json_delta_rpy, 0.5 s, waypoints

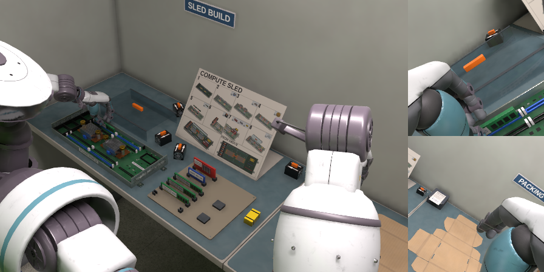R 429 -545 532, 0 0 -100, 100 0 0, 119, tips 21 -14 152, 30 130 154, 6 130 155. L 670 559 48, 12 0 -99, -99 0 -12, 9, tips 21 -44 153, 34 -73 155, 10 -73 155. Base. Camera -206 -756 1133, 60 52 -60, 67 -75 2

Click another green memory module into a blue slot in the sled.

{"right": {"position": {"x": 0.0, "y": 0.1, "z": -0.4}, "rotation": {"roll": 0.1, "pitch": -0.1, "yaw": 0.0}, "thumb": {"thumb_x": -0.1, "thumb_y": 0.1, "thumb_z": 0.0}, "index": {"index_x": 0.0, "index_y": -0.1, "index_z": 0.0}}, "left": {"position": {"x": -11.4, "y": -77.3, "z": 30.0}, "rotation": {"roll": 0.0, "pitch": 0.1, "yaw": -0.1}, "grip": 0.12, "thumb": {"thumb_x": 0.1, "thumb_y": 2.4, "thumb_z": -0.1}, "index": {"index_x": 0.0, "index_y": -2.3, "index_z": 0.0}, "middle": {"middle_x": -1.0, "middle_y": -1.7, "middle_z": 0.0}}, "base": {"forward": -0.1, "left": 0.1, "turn_left": 0.0}}
